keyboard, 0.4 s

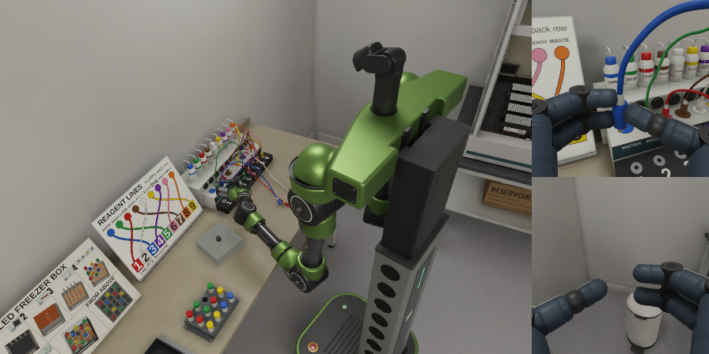R 459 1191 1568, 15 6 99, 99 -8 -15, 22, tips 0 -20 130, 12 19 131, -12 19 131. L -273 1128 1251, -71 3 70, 69 15 70, 5, tips 0 11 126, 12 -11 129, -12 -11 131. Base. Camera 2121, -5 67 74, 100 7 0

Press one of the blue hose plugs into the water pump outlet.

L> a33 f41 w40 l1 x5
